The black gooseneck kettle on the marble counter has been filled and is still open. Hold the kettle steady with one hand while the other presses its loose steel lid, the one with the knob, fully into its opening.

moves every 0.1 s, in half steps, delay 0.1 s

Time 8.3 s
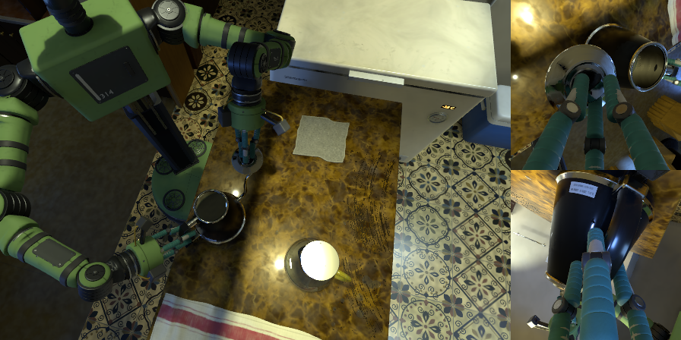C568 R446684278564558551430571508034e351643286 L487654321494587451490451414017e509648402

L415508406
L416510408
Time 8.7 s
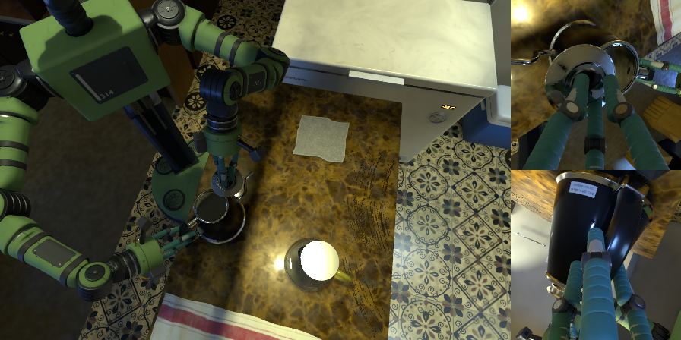C568 R446684278564558551430571508034e351643286 L474655306494587451490451414017e504647386

L436516430
L457522453
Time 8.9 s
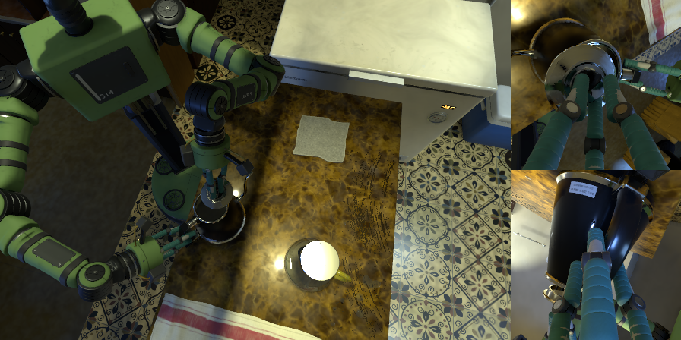C568 R446684278564558551430571508034e351643286 L468656299494587451490451414017e501647378

L477526476
L492528489498500500500
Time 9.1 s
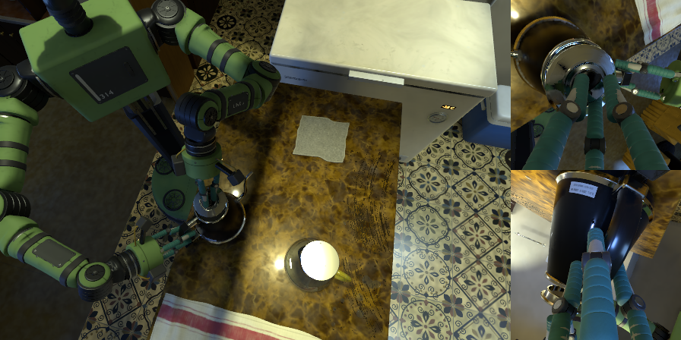C568 R446684278564558551430571508034e351643286 L464658295494587451490451414017e498647374

R498502500 L497526496
L498526500
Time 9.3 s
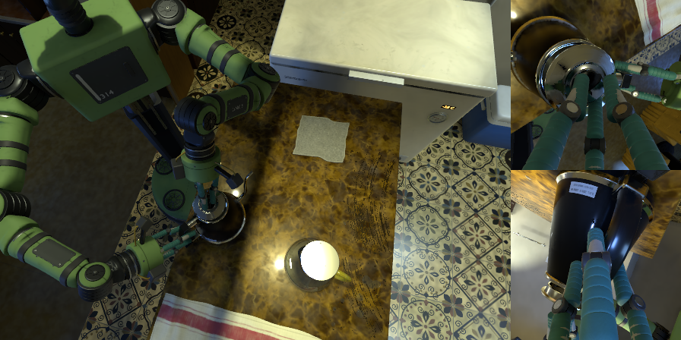C568 R446684278564558551430571508034e351643286 L464660295494587450490450414017e497648373

L498522500
L500520500
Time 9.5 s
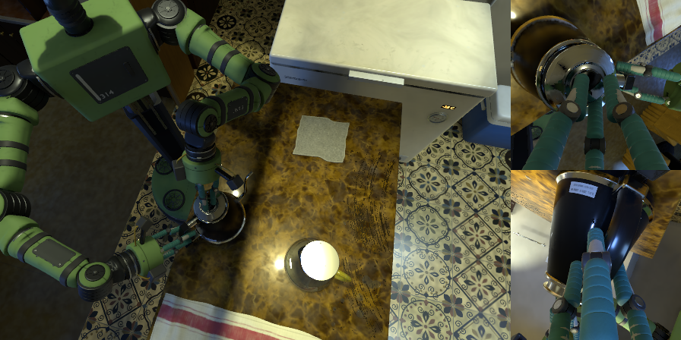C568 R446684278564558551430571508034e351643286 L464662295494587450490450414017e497650374

L500518500
L500518500
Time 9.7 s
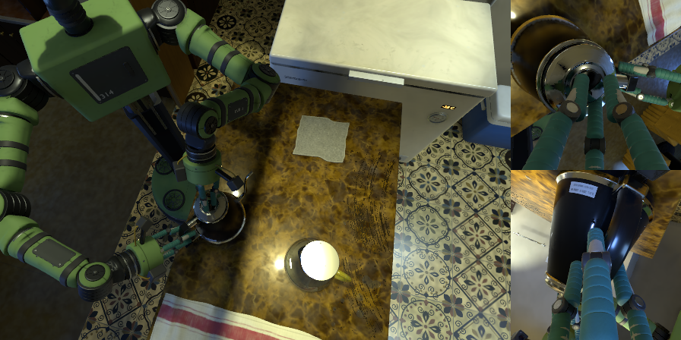C568 R446684278564558551430571508034e351643286 L464664295494587450490450414017e497651374

L500516500
L500516498
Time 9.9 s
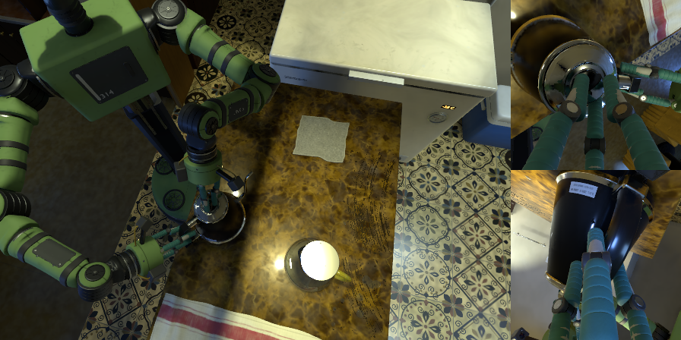C568 R446684278564558551430571508034e351643286 L464665295494586450490450414017e497651375

hold
hold
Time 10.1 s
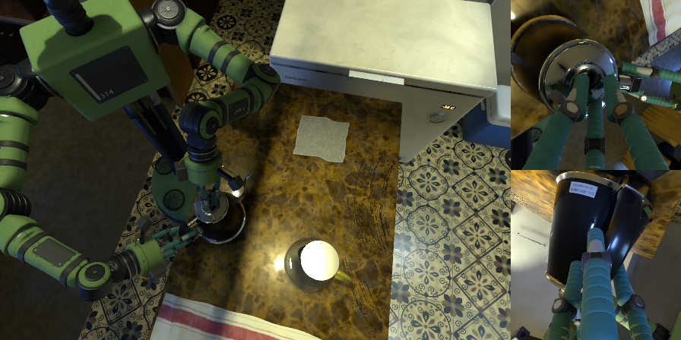C568 R446684278564558551430571508034e351643286 L464665295494586449490449415017e498652375

hold
L499508496
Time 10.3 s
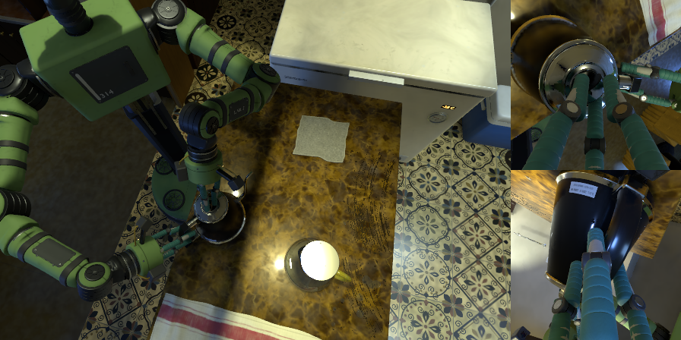C568 R446684278564558551430571508034e351643286 L464665295494586449490449415017e498652375

R498502500500496498540 L499504496502500500535
R498502500500496498540
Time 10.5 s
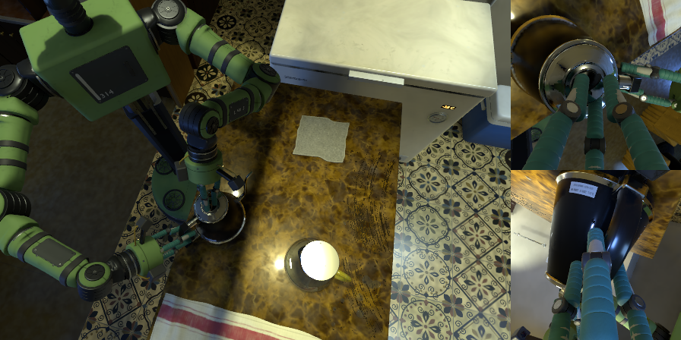C568 R446684278564558551430571508034e351643286 L464665295494586449490449415017e498652375

R498502500500498498540
R500498500500500500539
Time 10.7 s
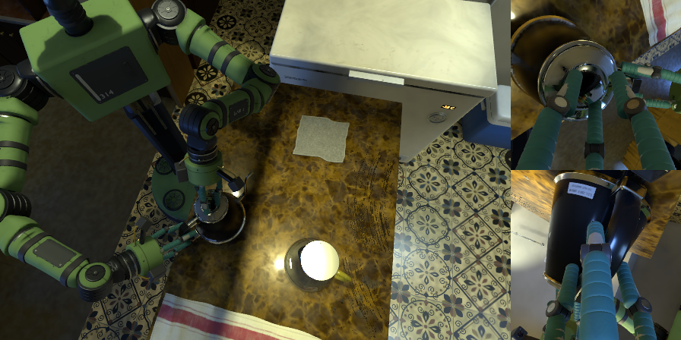C568 R446685278563558552430571507058e351644286 L464665295494586450490449414043e498652375

R500500500500500500500
hold
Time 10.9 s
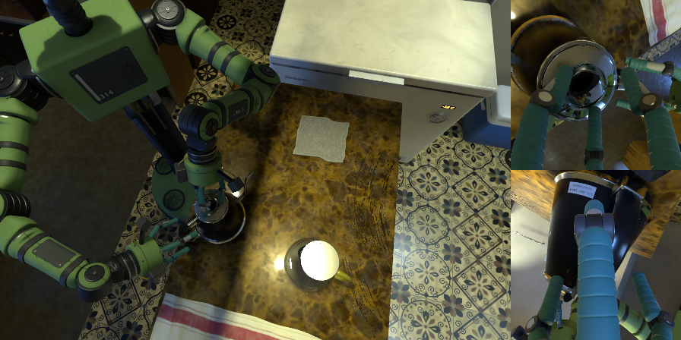C568 R446685278564557552430571507086e351644286 L464665295494586450490450414052e498652375

R500498498 L500496500
R488488488 L500476500
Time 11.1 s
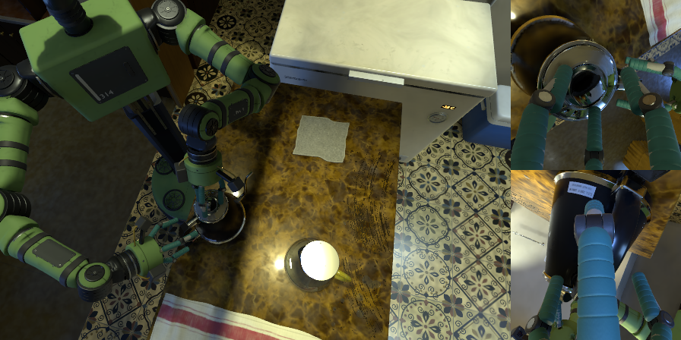C568 R446685278563557552430571507086e351644286 L464665295494586450490450414052e498652375

R471472475 L499448504
R452450460 L498418521
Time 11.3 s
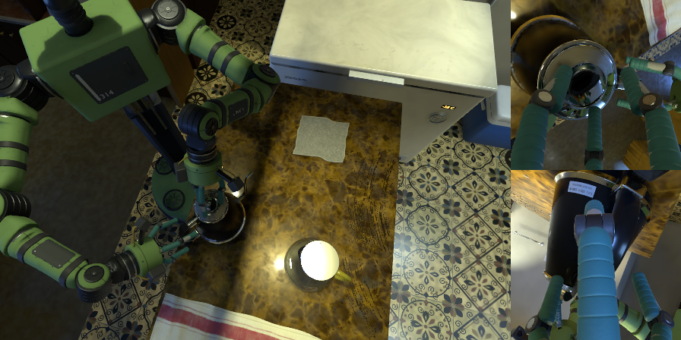C568 R445684278563557552430571507086e351644286 L464664295494587450490450414052e497651375

R438432452e471462495 L495404548e518432507
R436416451 L490410579e536426538
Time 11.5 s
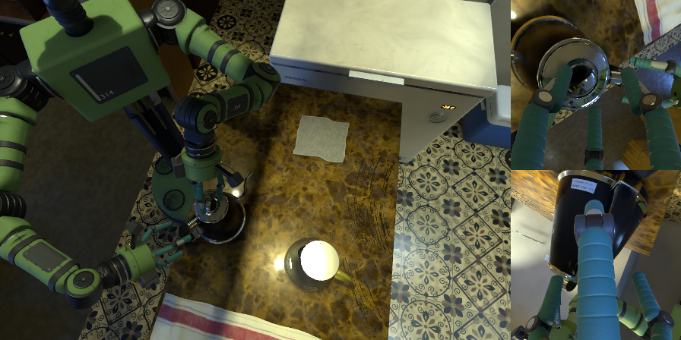C568 R441680274563557552430571507086e349642285 L464657296494586450490450414052e498648374

R441408454 L491428605e544430559
R452412462 L492450609e543446567
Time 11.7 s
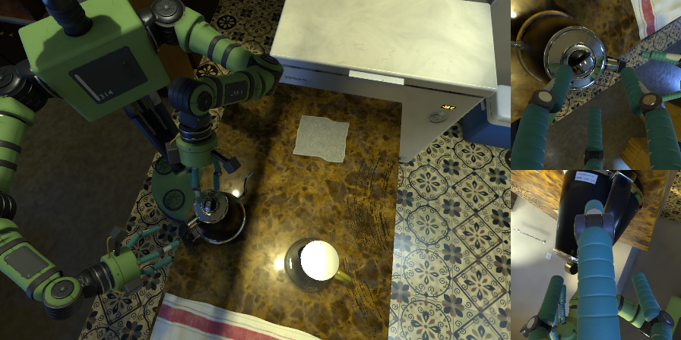C568 R436674270564557552430571507086e346639285 L463650302494586450490449414052e500643375

R464424470 L494466599e537452566
R476448480 L496480564e523466545
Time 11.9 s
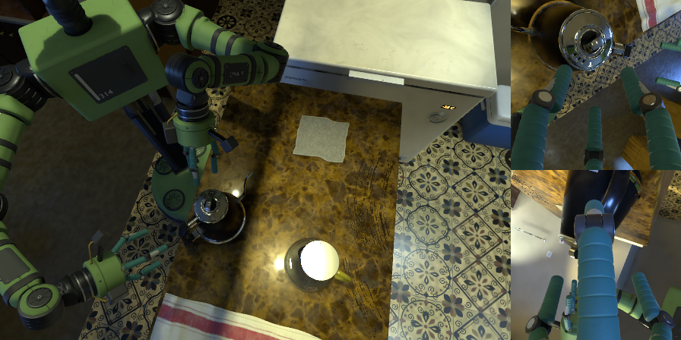C568 R432667267564557552430571507086e345635285 L462646311494586449490449415052e503638381

L496492533e513478526
Le505490513
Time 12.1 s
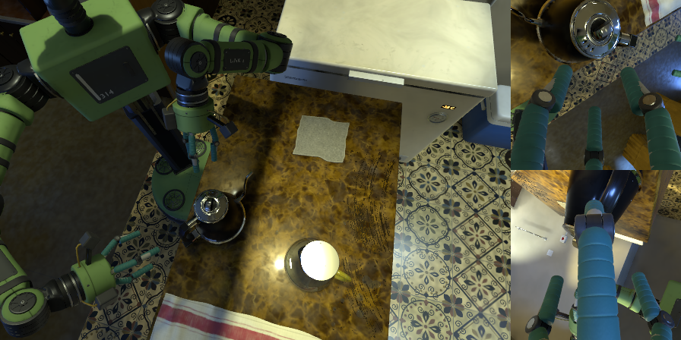C568 R430662266563557552430571507086e344633285 L462644316494586449490449415052e506635385

hold
hold
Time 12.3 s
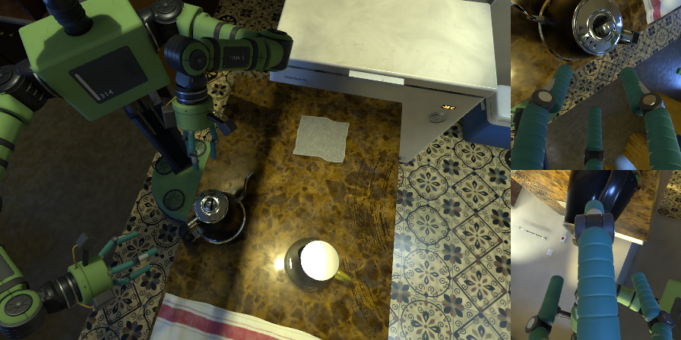C568 R430662265563557552430571507086e344632285 L462644317494586450490450414052e506634387

hold
hold
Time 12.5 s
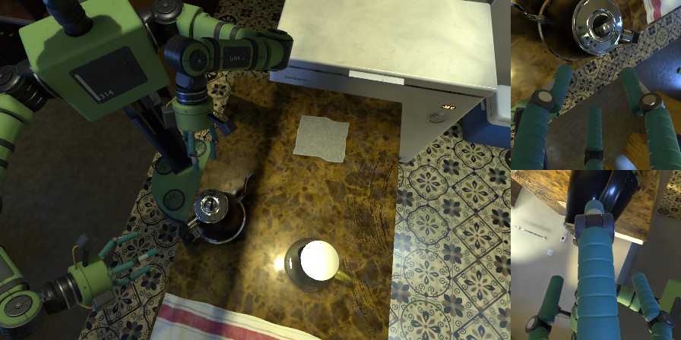C568 R430662265563557552430571507086e344632285 L462644317494586450490450414052e506633387

hold
L500500500
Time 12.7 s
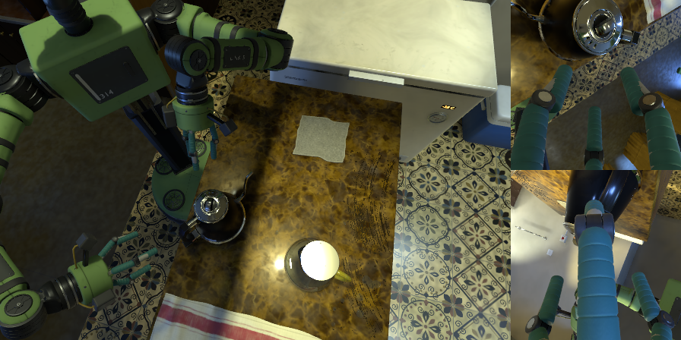C568 R430662265563557552430571507086e344632285 L462644317494586450490450414052e506633387

hold
hold
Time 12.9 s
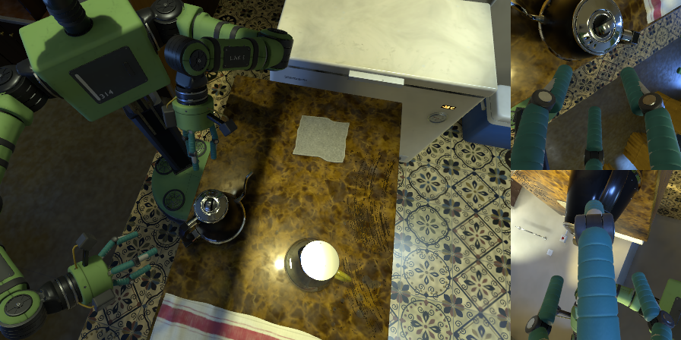C568 R430662265563557552430571507086e344632285 L462644317494586450490450414052e506633387

hold
hold
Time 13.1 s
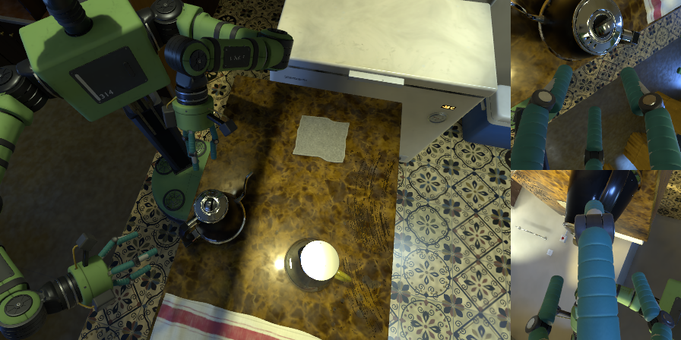C568 R430662265563557552430571507086e344632285 L462644317494586450490450414052e506633387

hold
hold
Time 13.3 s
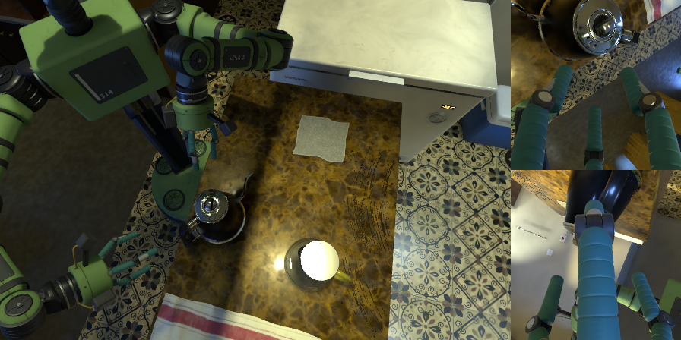C568 R430662265563557552430571507086e344632285 L462644317494586450490450414052e506633387

hold
hold
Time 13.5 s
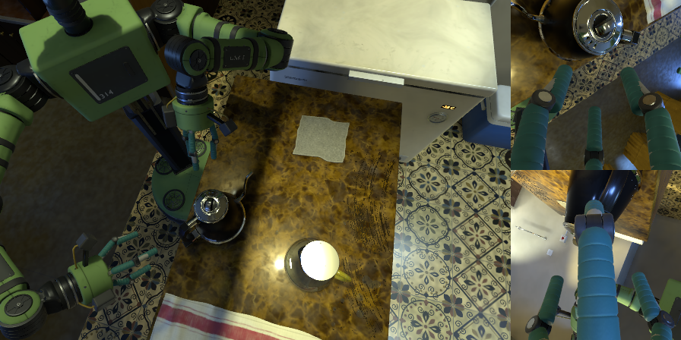C568 R430662265563557552430571507086e344632285 L462644317494586450490450414052e506633387

hold
hold
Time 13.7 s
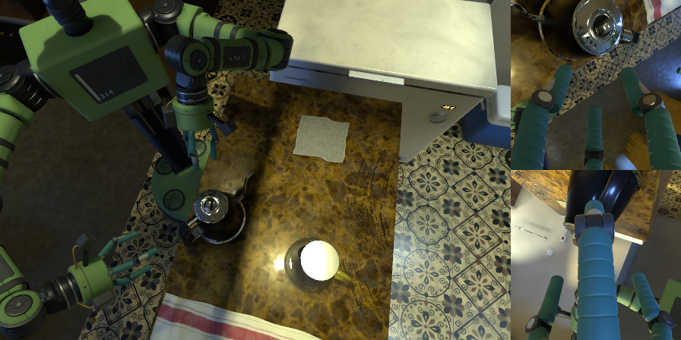C568 R430662265563557552430571507086e344632285 L462644317494586450490450414052e506633387

done
